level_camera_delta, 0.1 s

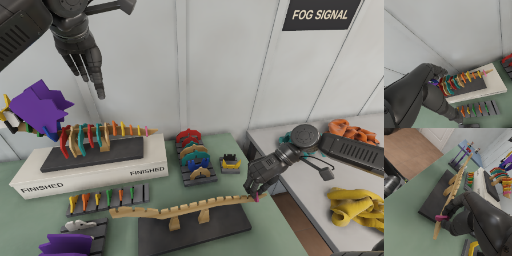R 213 500 336, -7 100 -2, -97 -7 -25, 8, tips 16 36 124, 24 59 126, 7 59 126, -10 43 56, -22 42 51. L -230 176 417, 0 100 0, 46 0 -89, 96, tips 15 12 123, 21 -106 124, 4 -106 125, -13 -107 122, -28 -104 102. Base. Head -27 35. Camera 1419, 1 59 81, 100 -1 0

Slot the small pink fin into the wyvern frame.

R499482499500501499504t500498500i500502500m500501500r500497503l500499502 L500500500 B500500500
